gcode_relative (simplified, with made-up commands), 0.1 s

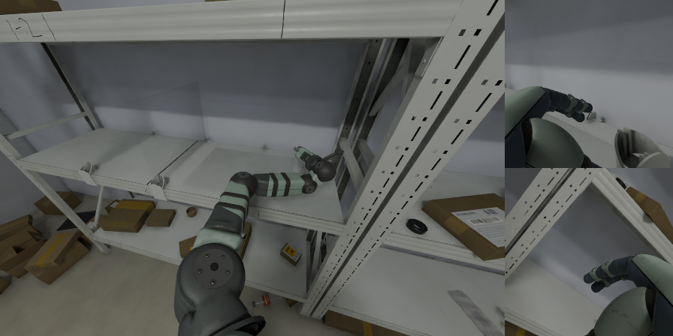R 376 -193 848, 23 35 -91, 76 51 40, 70, tips 12 -2 104, 20 81 106, 6 80 105, -8 34 55. L 576 566 1165, 64 54 -54, 42 -84 -34, 79, tips 13 7 104, 20 -86 106, 5 -85 105, -8 -34 55. Base. Head 65 36. Camera 90 80 1554, 34 74 -58, 91 -42 0

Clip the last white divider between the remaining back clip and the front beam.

T1 G91 G1 X0.0 Y0.0 Z0.0 A0.0 B0.0 C0.0 S70.9
T2 G91 G1 X1.5 Y3.0 Z-1.1 A-2.6 B-1.4 C2.6 S79.4
